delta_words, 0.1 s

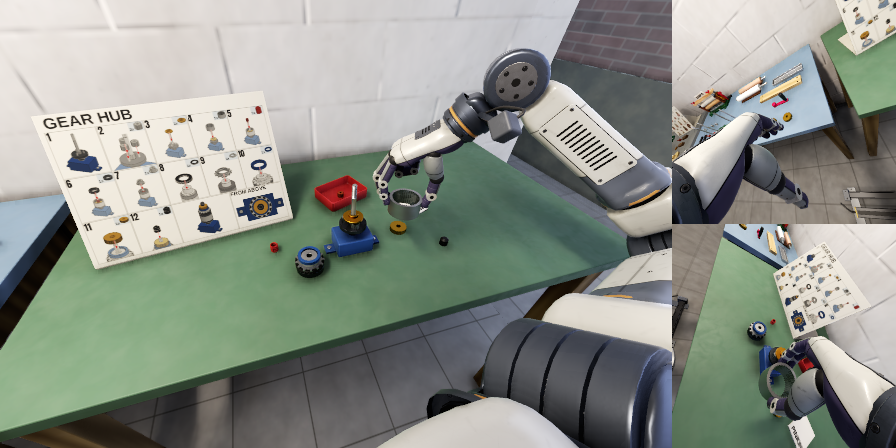R 124 284 401, 0 100 0, -97 0 25, 51, tips 15 13 124, 24 78 125, 7 79 125, -10 41 57, -22 41 52. L -596 202 -110, 0 100 0, 58 0 -81, 96, tips 15 12 123, 21 -106 124, 4 -106 125, -13 -107 122, -28 -104 102. Base. Head -36 41. Camera 1291, 0 65 76, 100 0 0

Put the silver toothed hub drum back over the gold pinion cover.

R left 42 up 34 away 17 close 14t502523496i499488498m500489497r500501499l500500499 L right 0 tipaway 0
